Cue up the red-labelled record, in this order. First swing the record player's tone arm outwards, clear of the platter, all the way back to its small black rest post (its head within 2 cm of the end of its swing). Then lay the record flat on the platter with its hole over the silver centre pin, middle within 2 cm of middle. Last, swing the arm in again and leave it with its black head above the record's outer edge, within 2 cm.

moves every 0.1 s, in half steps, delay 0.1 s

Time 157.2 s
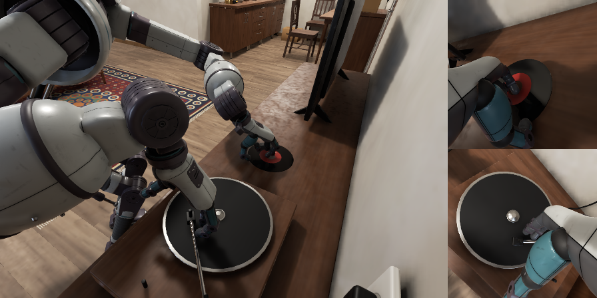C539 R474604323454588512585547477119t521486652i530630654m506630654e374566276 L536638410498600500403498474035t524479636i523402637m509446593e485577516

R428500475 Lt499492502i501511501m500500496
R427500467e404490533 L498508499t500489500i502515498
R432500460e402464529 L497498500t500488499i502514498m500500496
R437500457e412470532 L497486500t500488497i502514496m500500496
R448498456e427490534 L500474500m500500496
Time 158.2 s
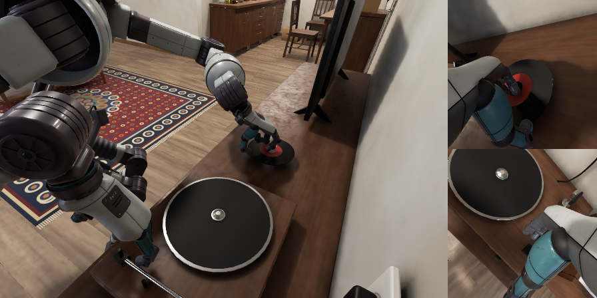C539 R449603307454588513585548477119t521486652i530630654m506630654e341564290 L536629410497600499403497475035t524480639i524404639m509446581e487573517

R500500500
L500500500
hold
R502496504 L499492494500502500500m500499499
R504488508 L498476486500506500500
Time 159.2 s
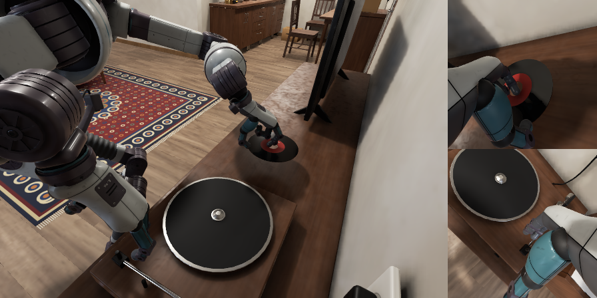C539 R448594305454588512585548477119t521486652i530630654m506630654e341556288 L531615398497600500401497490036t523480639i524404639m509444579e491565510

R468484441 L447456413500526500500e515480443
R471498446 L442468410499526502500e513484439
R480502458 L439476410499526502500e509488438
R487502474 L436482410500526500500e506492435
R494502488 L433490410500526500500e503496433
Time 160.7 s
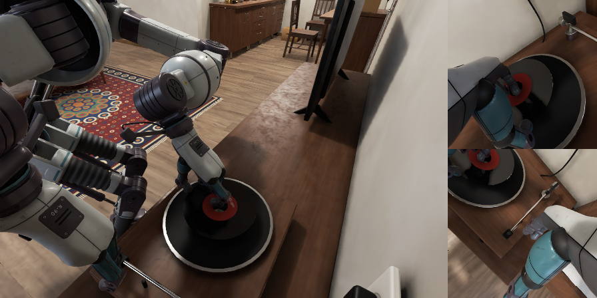C539 R442593293454588512585548477119t521486652i530630654m506630654e334556292 L489612338497600502413496549036t523480639i524404639m509444579e489567463

hold
hold
hold
L502512507
L503522513
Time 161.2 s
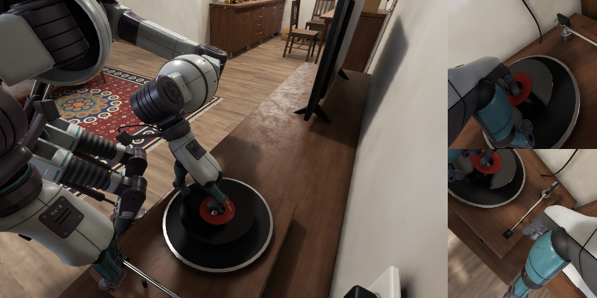C539 R442593293454588512585548477119t521486652i530630654m506630654e334556292 L489612338497600502413496550036t523480639i524404639m509444579e489568464

R499500502 L502526510e496524515
L500520503e491532505
L500516500e487536503
L500512500e487532500
Le492520501
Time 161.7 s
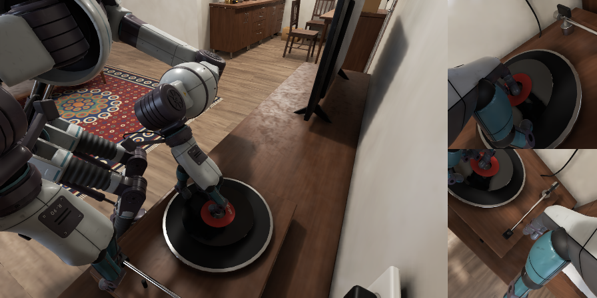C539 R442593293454588512585548477119t521486652i530630654m506630654e334556292 L489617339497600502413496550036t523480639i524404639m509444579e486576465

hold
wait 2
L500496500t500493499i501506499
L500490500t499500500i500501500
L500486500t500501501i500499501
L500484500t500501502i499499502
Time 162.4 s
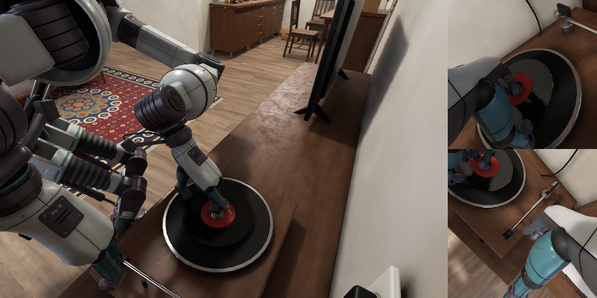C539 R442593293454588512585548477119t521486652i530630654m506630654e334556292 L489616339497600502413496550036t523480639i524404639m509444579e486576465

L500480500t500502503i499498504m500500501
L502472501t499501504i499497506m500501506
L505458509t499501503i499498505m500500507
L509444520m500500507e516466515
L520436545t500501501m500500507e533430545
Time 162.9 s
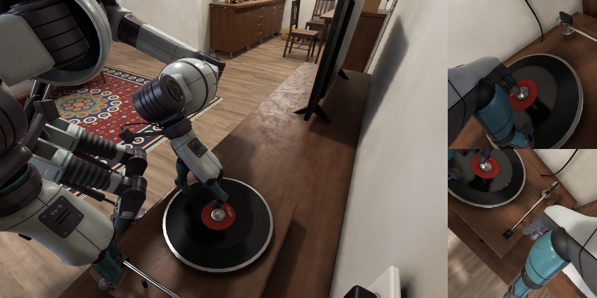C539 R442593293454588512585548477119t521486652i530630654m506630654e334556292 L489609340497600502413497550040t522483644i522400646m509444585e488572466

L533434568m500501506e542404572
L542440585m500501504e540396591
R500502500 L544448592m500501502e532392600
R500520500 L544456595e520420603
R500538500 L544462595m500500501e510428606
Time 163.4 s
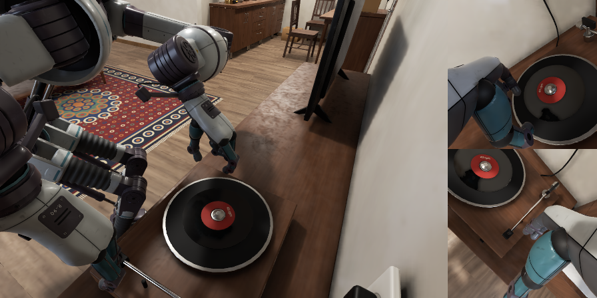C539 R442593293454588513585548477119t521486652i530630654m506630654e334556293 L498594359498600502413497550040t522483645i522401646m509446592e496548488

R500548500 L543468591e504430601
R500546500 L542472585e497448593
R502534501 L532480569e494476572
R502520501 L522486549
R502508501 L513494526
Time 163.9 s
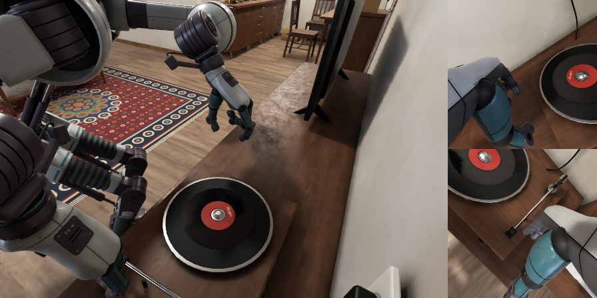C539 R442603293453588513585548477119t521486652i530630654m506630654e333559294 L507587379497600501413497550040t522483645i522401646m509446593e496538508

hold
hold
R500500500
hold
R503500505 L502500501
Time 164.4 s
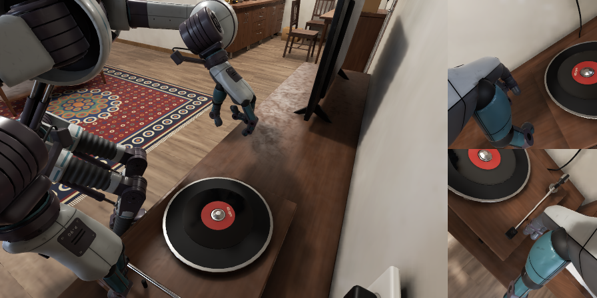C539 R442604293454588512585548477119t521486652i530630654m506630654e333559294 L509587381497600502413496550040t522483645i522401646m509446593e495538509

R507500513
R513500526
R520498542
R527498555
R537498563
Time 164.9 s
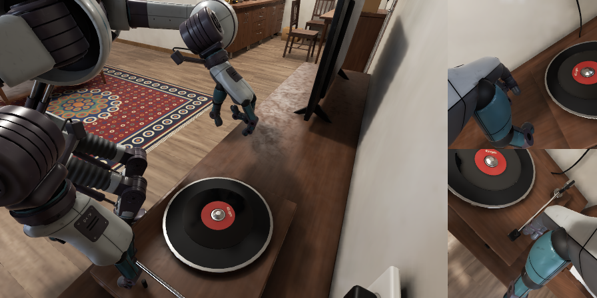C539 R446604301454588512585548477119t521486652i530630654m506630654e337559291 L509587381497600502413496550040t522483645i522401646m509446593e495538509

R545500565
R552500563
R556500555
R553500545
R545498534
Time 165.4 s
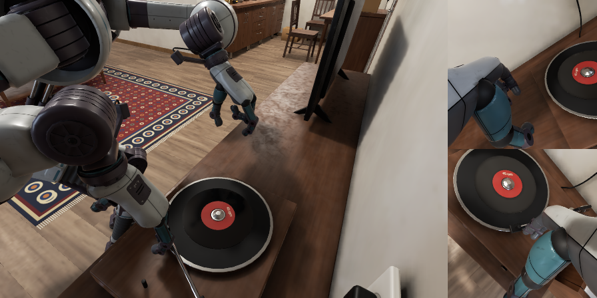C539 R459603316454588512585548477119t521486652i530630654m506630654e353558281 L509587381497600502413496550040t522483645i522401646m509446593e495538509

R534498522
R517494511 L498500499
R500488500
R488474496
R484458495
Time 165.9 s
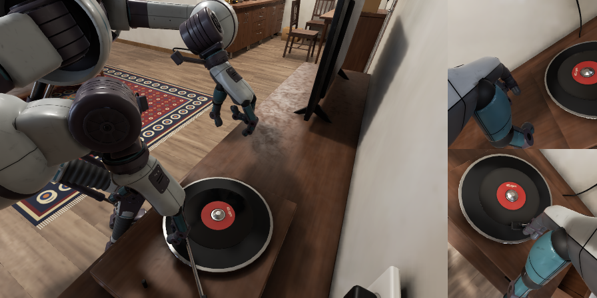C539 R462601318454588512585548477119t521486652i530630654m506630654e359558279 L509587381497600502413496550040t522483645i522401646m509446593e495538509

R478444492
R469432488e481490508
R463428486e467464506
R459432485e460456509
R460444486e466458511
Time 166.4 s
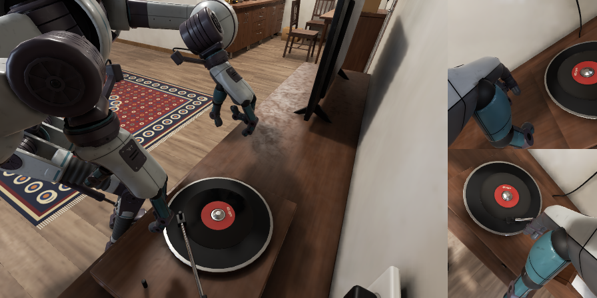C539 R454585315455588512585547477119t521486652i530630654m506630654e351553281 L509587381497600502413496550040t522483645i522401646m509446593e495538509

R468458489e464454510
R481474492e474456507
R491488495e487470503
Re500492500
L502502501
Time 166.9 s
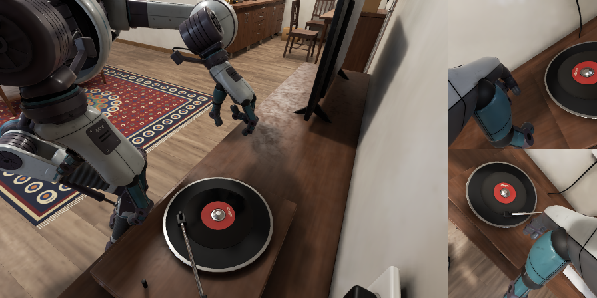C539 R450578314454588512585548477119t521486652i530630654m506630654e346546283 L509587381497600502413496550040t522483645i522401646m509446593e495538509

hold
hold
hold
hold
hold
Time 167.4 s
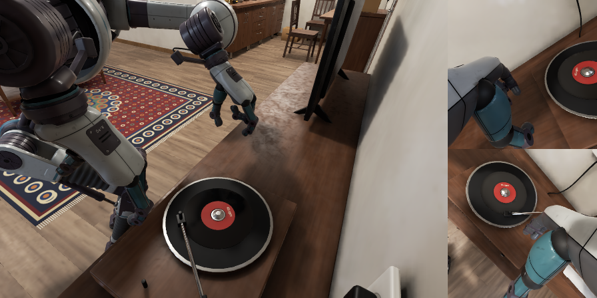C539 R450578314454588512585548477119t521486652i530630654m506630654e346546283 L509587381497600502413496550040t522483645i522401646m509446593e495538509

hold
hold
hold
hold
hold
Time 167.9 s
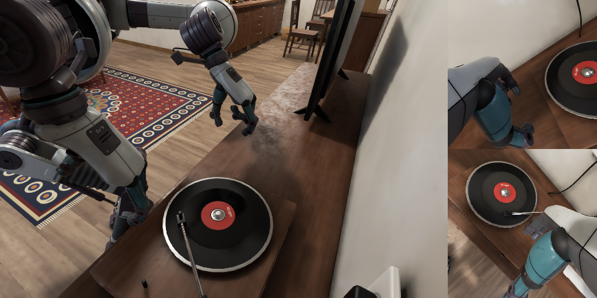C539 R450578314454588512585548477119t521486652i530630654m506630654e346546283 L509587381497600502413496550040t522483645i522401646m509446593e495538509

done
